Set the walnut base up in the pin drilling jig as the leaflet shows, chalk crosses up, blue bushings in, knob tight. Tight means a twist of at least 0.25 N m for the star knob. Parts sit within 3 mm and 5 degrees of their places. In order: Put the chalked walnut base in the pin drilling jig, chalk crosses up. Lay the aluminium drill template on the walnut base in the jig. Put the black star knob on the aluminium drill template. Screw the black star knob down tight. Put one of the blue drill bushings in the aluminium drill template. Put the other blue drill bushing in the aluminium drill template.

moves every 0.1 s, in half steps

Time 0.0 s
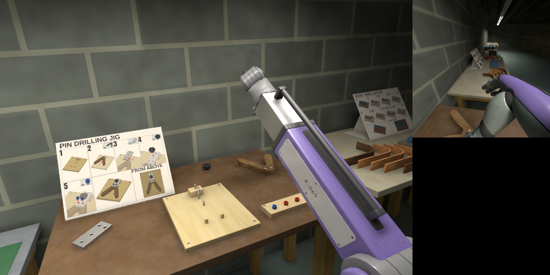C518 R559557493491577564597493522093t515490622i521603619m504605623r487605619l472601598e545537433

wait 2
Ri501500500r500493502l500498501
Ri502500500m501500500r500464501l501481507
Rm502500500r501441485l504457503
Ri502500500m502500500r503437465l509439482
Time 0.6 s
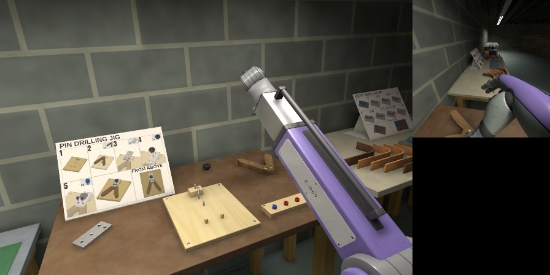C518 R559557493491577564597494522093t515490622i523603619m504605623r487585623l472592603e545537433

Rr505459461l509450468
Rr503483470l507472469
Rr501497490
Rr500499497l502498494
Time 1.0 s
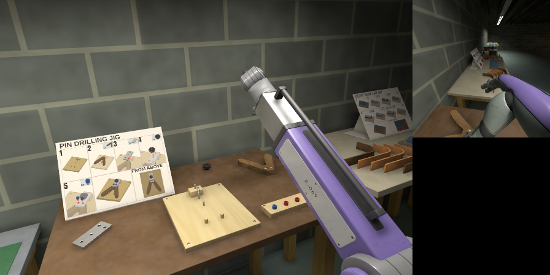C518 R559557493491577564597494522093t515490622i524603619m506605623r491532581l481533573e545537433

R500496500r500499497l501499498
R500488500r500499496e500488500
R503478499l500500499e501478498
R503466499e501466498
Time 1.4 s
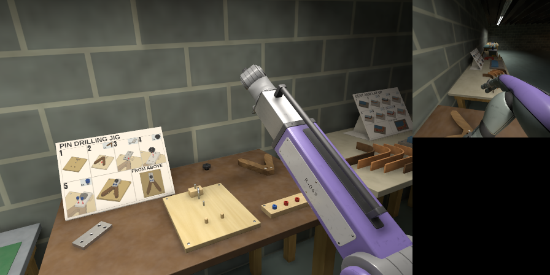C518 R559555493491577564597493522093t515490622i524603619m506605623r491532579l482532571e545535433

R503456499e500456500
R500446500e500446500
R500438500e497440501
R500436500e499438502
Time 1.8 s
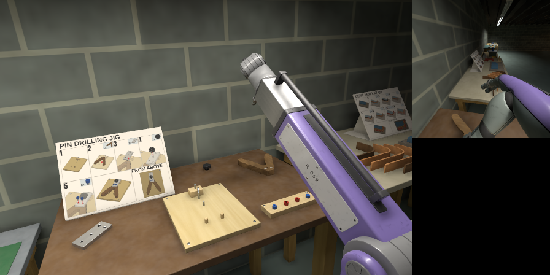C518 R559545493491577564597494522093t515490622i524603619m506605623r491532579l482532571e545525433

R503442499e500444500
R503446499e500448500
R503448499e500450500
R500448500e500448500
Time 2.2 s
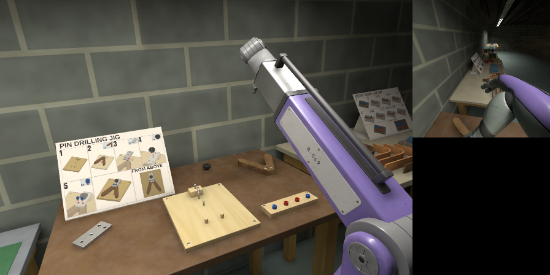C518 R560534493491577564597493522093t515490622i524603619m506605623r491532579l482532571e545514433

R500450500e500450500
R500450500e500450500
R503446499e500448500
R503446499e500448500
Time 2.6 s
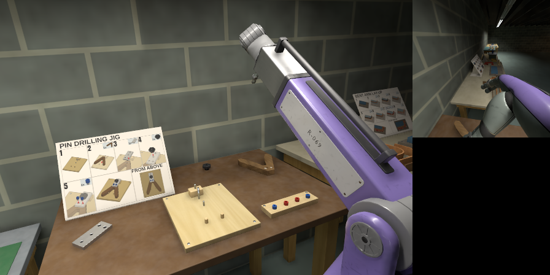C518 R559526493491577564597494522093t515490622i524603619m506605623r491532579l482532571e545504433

R503446499e500448500
R500448500e498448499
R500448500e499450502
R500448500e498450499
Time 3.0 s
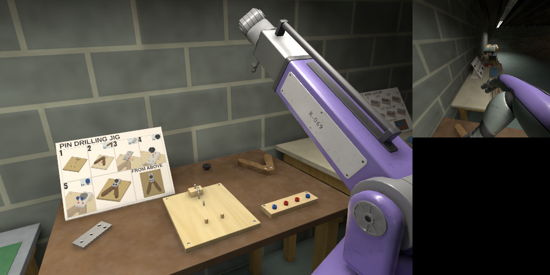C518 R559514493491577564597493522093t515490622i524603619m506605623r491532579l482532571e545494433

R503464499e500464500
R503464499e501464498
R503458499e501458498
R500456500e500456500
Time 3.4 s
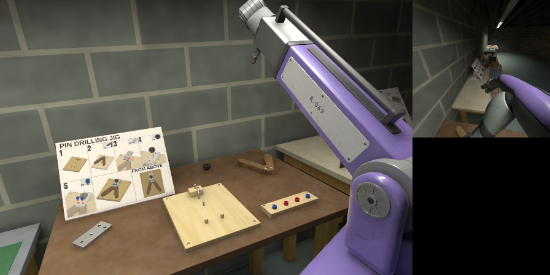C518 R560506493491577564597493522093t515490622i524603619m506605623r491532579l482532571e545486433

R500468500e498466499
R500480500
R503490499
hold
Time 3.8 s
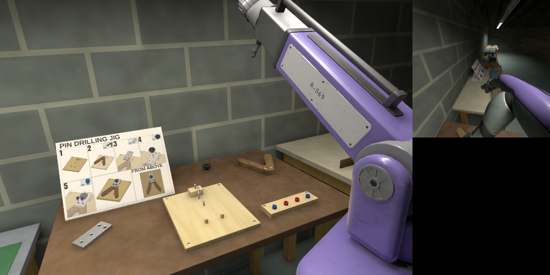C518 R559502493491577564597493522093t515490622i524603619m506605623r491532579l482532571e545482433

hold
hold
R500512511497500501500t500501500m500499500
R498528525496502501500t500504500i500497501m500496500
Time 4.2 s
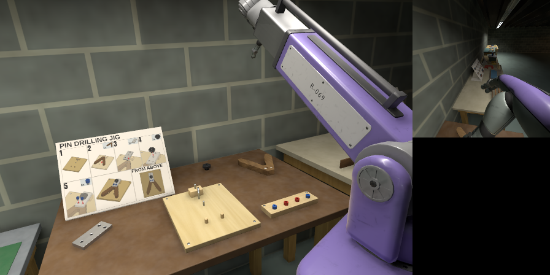C518 R559503494491577563597494522093t515491622i524603619m506605623r491532579l482532571e545482433

R497550544491504501500t500508500i500494502m500492500
R498566554490506503500t500510500i500491503m500490500
R501582564488506504500t500511500i500492502m500489500
R502592568488506504500t500511500i500491502m500489500
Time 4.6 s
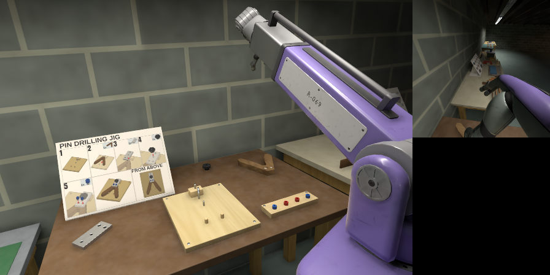C518 R559515503492581559598497519080t515500622i524595622m506595623r491532579l482532570e544490445

R503598569485506505500t500512500i500491501m500489500
R506602568487508506500i500490501m500495500
R508602562487508506500m500495500
R509604558487508506500t500499500
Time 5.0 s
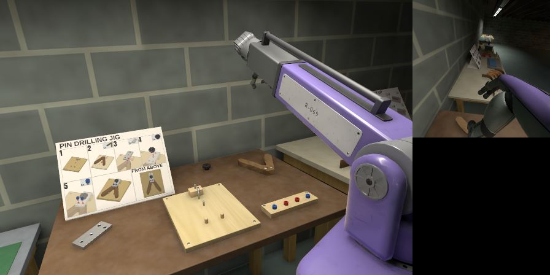C518 R560537517491586551599502513057t515512622i524584623m506585623r491532579l482532570e544503461

R511608553487508506500t500498500
R513610549488510504500t500500499
R515612543488510504500t500501500i500499500m500498500
R516612539488508504500t500508499i499495500m500495499r500499497l501499498
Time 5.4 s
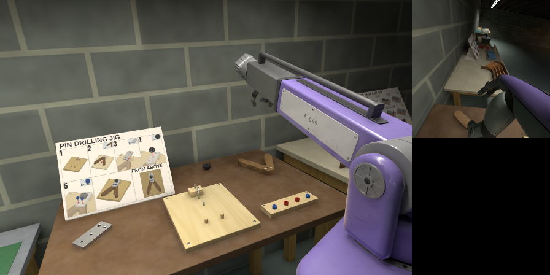C518 R562559527492589544600506507056t515511622i524583623m506582623r491532579l482532570e545518474

R518616534486508504500t500501500i500499500m501500500r500500499l501500500
R515614529486508504500t500504500i500498500m500498500r500500499
R515616522486508504500t500498501i500502500m500502501
R517616517488508504500t500498500i500502500m500501500l500500501
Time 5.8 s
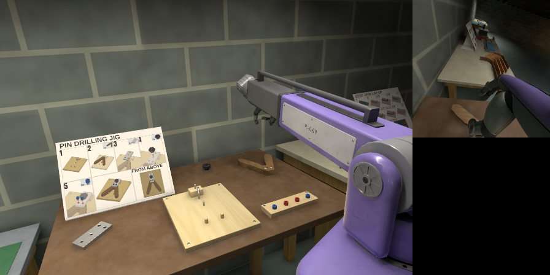C518 R565582532492593536600509501052t515514622i524581623m506581623r491532578l482532570e547535485

R519618511488508504500m500502500
R518618508487508502500
R518618502487508502500
R518618498487508502500
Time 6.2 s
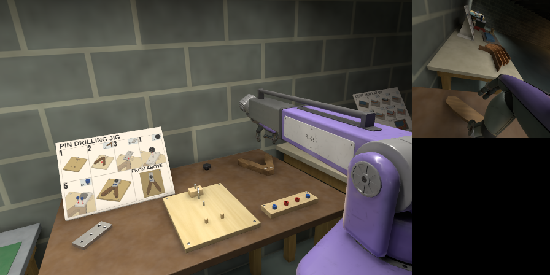C518 R568603534492595530599510495055t515513622i524582623m506583623r491532578l482532570e549553492

R517606493489506502500
R513590492489506502500
R512564491491504501500
R507542492
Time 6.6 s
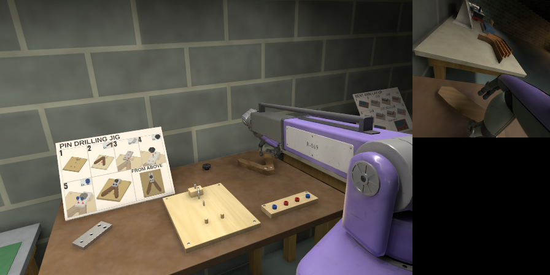C518 R571622532492597522599511490055t515513622i524582623m506583623r491532578l482532570e552568495

R504522495
hold
hold
R501496498
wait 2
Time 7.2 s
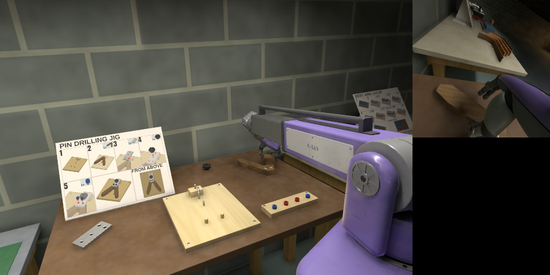C518 R571624532492597522599510490055t515513622i524582623m506583623r491532578l482532570e552570495

hold
R501496496
hold
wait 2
R500506500
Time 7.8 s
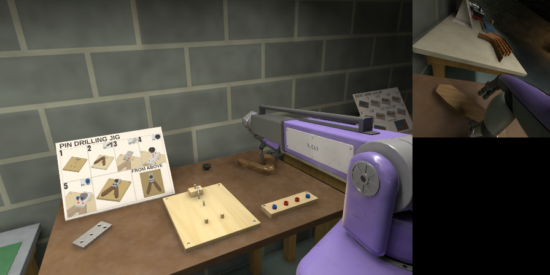C518 R571624531492597522599510490055t515513622i524582623m506583623r491532578l482532570e552570495

R500516500
R500530500
R501538498m500498500
R501536498t500504500i500497500m500495500
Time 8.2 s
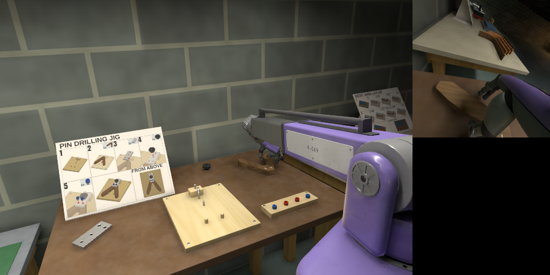C518 R571629532492597522599510490055t515513622i524582623m506582623r491532578l482532570e552575495

R501526498m500495500
R501514498i500497500m500495500
Rt500502500i500497500
Rt500502500i500497500
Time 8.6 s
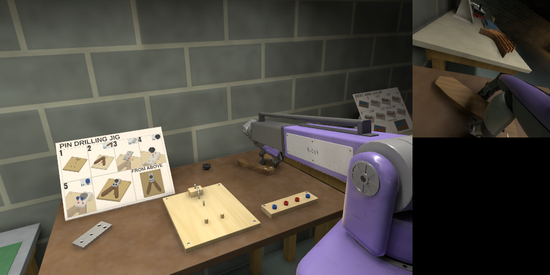C518 R571633532492597522599510490046t515517622i524579623m506576623r491532578l482532570e552578495

Rt500503500i500495500m500498500
Rt499506500i500493500m500495500
Rt499509500i500490500m500492500
Rt500509500i500493500m500489500
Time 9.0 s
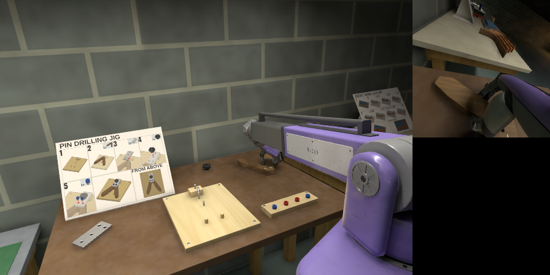C518 R571633532492597522599510490035t515522622i524572623m506571623r491532578l482532570e552578495

Rt500501500i500497500m500499500
Rt501509498i499494499m500496498r500499498l501500499
Rt502520494i499489498m500492496r500499496l501499497
Rt503528490i498485497m499487495l502499496
Rr500499496l502499496
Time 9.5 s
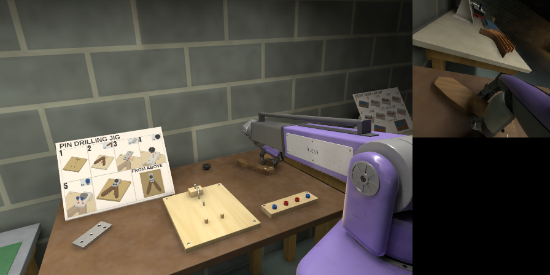C518 R571633532492597522599510490033t515522622i524570623m506570623r491531575l482531567e552578495

Rt503528490i498483496m499486495r500499496l502500496
Rr500499496l501499496
Rr500499496l501499496
Rr500499496l501499496
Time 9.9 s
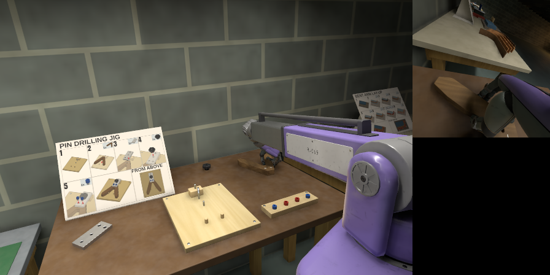C518 R571633532492597522599510490032t515523622i524570623m506570623r492529571l484530562e552578495

hold
R501492498r500499496
R501482498
R498470495500498500500r500499496l500501499
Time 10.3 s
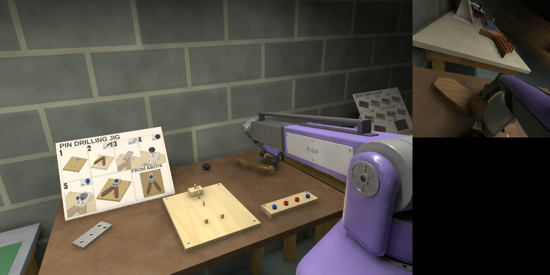C518 R571632532492597522599510490032t514523622i524570623m506570623r492528568l484530559e552577495

R491458488500492500500
R483454477499480502500
R474460465499470502500t504528490r500500497l500501499
R468472457500462500500
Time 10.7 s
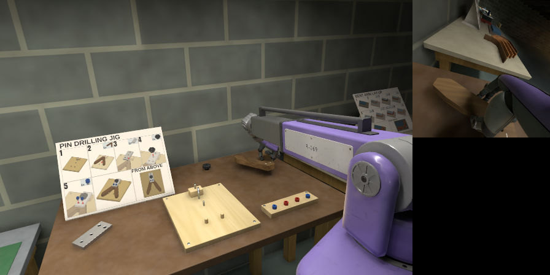C518 R567624527489597520599511505032t514523622i524570623m506569623r492528566l483531557e551571489

R463480453500458500500
R461482453500456500500
R460482452499456502500r500501498
R460482452499456502500
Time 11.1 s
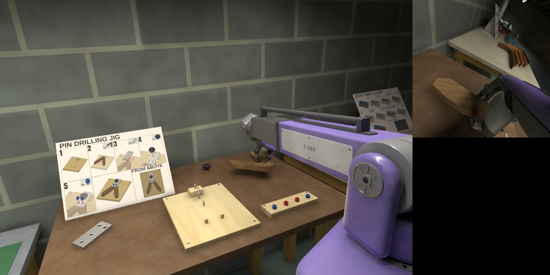C518 R559622518484597516594510533032t514522622i524570623m506569623r492528565l483531556e549568475

R461482453499456502500
R462482451502456501500
R461482453502456501500
R460482450499456502500
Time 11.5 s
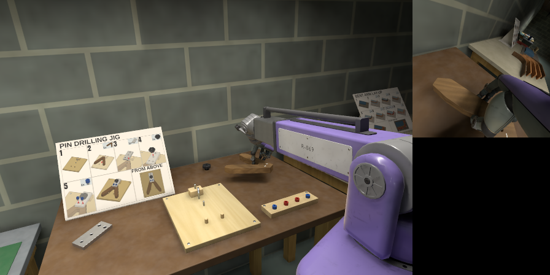C518 R551619509480597511580510560032t514522622i524570623m506569623r492529564l483531556e548565461

R461482453499456502500
R461484453499456502500
R461486455499456502500
R461488455499456502500
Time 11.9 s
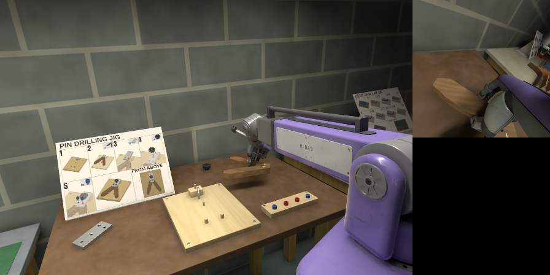C518 R543616500477597504559510580032t515522622i524570623m506569623r492529564l483531556e549563450

R460490456499456502500
R462490457500456500500
R462490457500456500500
R463488455499456502500
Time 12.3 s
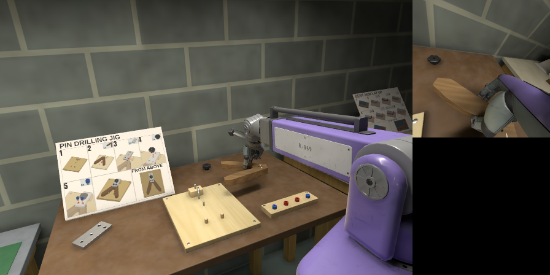C518 R537615492477597499536510593032t515522622i524570623m506569623r492529564l483531556e549562442

R461488455499456502500
R460490456499456502500
R460490456499456502500
R460490456499456502500
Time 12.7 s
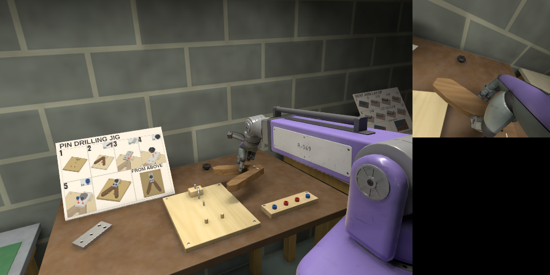C518 R528613482479597491504510599032t515522622i524570623m506569623r492529564l483531556e549560436

R460488456497456501500
R460490456497456501500
R460488456499456502500
R462490457499456502500
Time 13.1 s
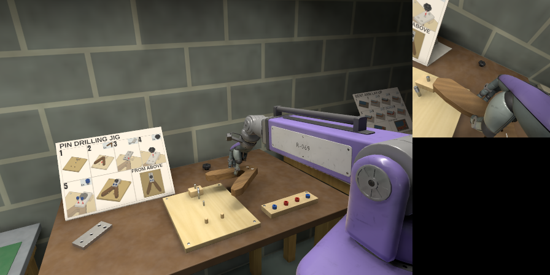C518 R521612475482597486479510597032t515522622i524570623m506569623r492529564l483531556e548559432

R460490456500454500500
R460490456498454499500
R460490456497456501500
R460492456497456501500
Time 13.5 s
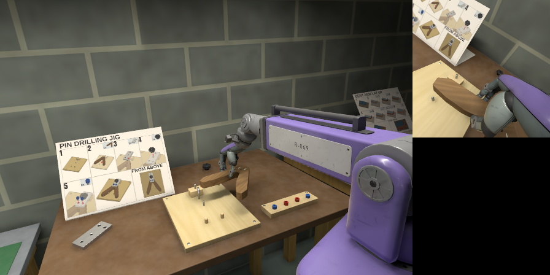C518 R512610465487597481448510585032t515522622i524570623m506569623r492529564l483531556e546558430

R458496456497456501500t504529489m500487496
R458498456498456499500
R459498454498456499500
R459498454497456501500
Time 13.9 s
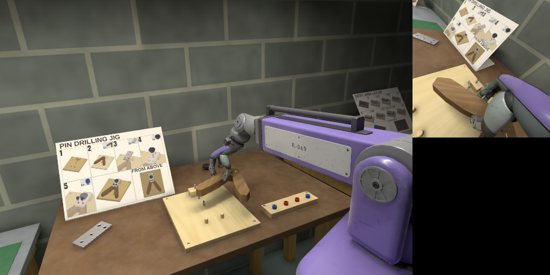C518 R506610458493597478428510568032t515523622i524570623m506569623r492529564l483531556e542558429

R459498454497456501500
R461500455497456501500
R461500455500456500500
R459500454500456500500
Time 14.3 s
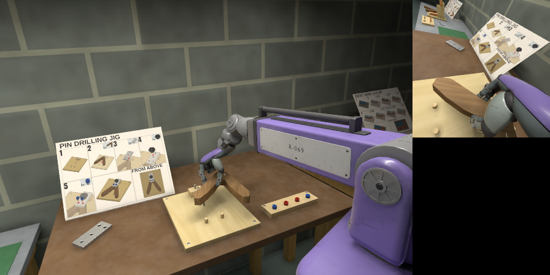C518 R497610447500597477409510541032t515523622i524570623m506569623r492529564l483531556e536558429

R459498454498456499500
R461500455498456499500
R460500456498456499500
R463504460497462501500
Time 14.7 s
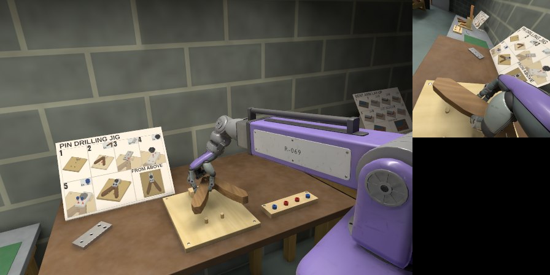C518 R490611440507597478402510516032t515523622i524570623m506569623r492529564l483531556e528558429

R469510466497468501500
R483516477500478500500
R492516487500488500500
R498510495500496500500
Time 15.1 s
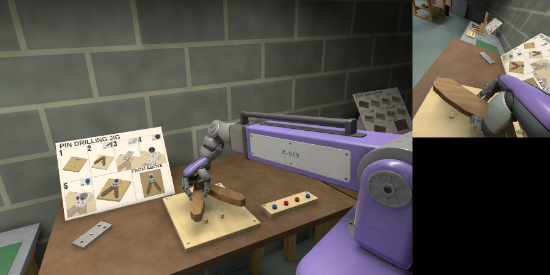C518 R485614435510597479401510499032t515523622i524570623m506569623r492529564l483531556e522561428

hold
R502500501
hold
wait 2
Rt505528489
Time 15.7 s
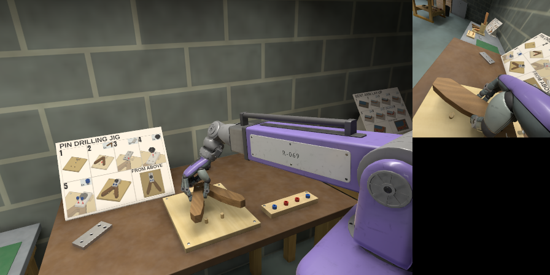C518 R485615435510597479400510499032t515523622i524570623m506569623r492529564l483531556e522562428

hold
R504498501
hold
hold
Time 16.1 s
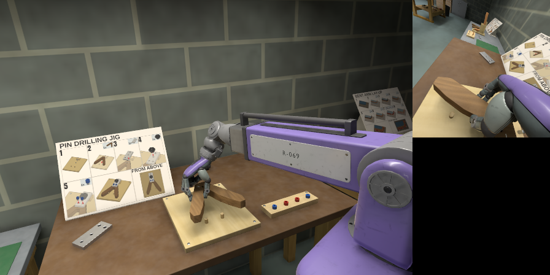C518 R486615435510597479400510499032t516522622i524570623m506569623r492529564l483531556e522562429

hold
R500500500
R500506500
R499514502498500499500
R499522502
